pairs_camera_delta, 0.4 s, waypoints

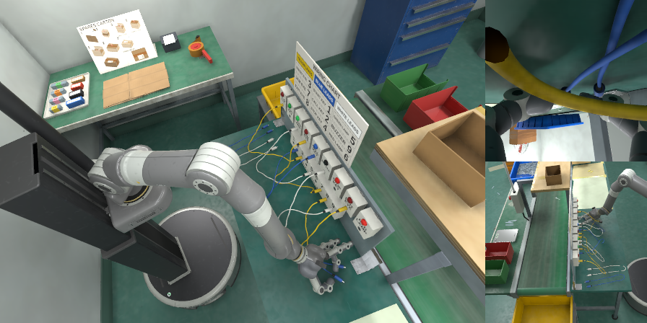R 335 416 901, 77 55 33, 45 -83 32, 24, tips 0 -25 158, 30 124 157, 0 22 160, -30 125 157. Base. Camera 1781, -13 -54 -83

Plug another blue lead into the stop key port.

position x=+3 y=+5 z=+5 rotation rx=-0.1 ry=+0.1 rz=+0.1 grip=-11 thumb thumb_x=+0 thumb_y=+5 thumb_z=+0 index index_x=+0 index_y=+1 index_z=+0 middle middle_x=+0 middle_y=-7 middle_z=+0 ring ring_x=+0 ring_y=+0 ring_z=+0 | base forward=+0 left=+0 turn_left=+0.0
